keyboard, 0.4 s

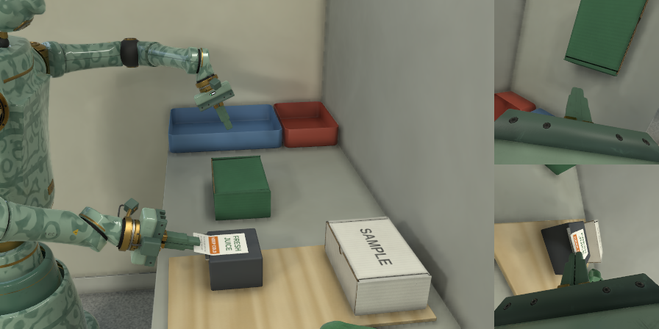R -120 616 941, 92 32 24, 32 -95 4, 0. L -63 553 1481, 41 90 -15, -91 39 -17, 0. Base. Camera 714, 0 42 91, 100 1 0

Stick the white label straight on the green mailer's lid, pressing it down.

R> a1 r52 x1
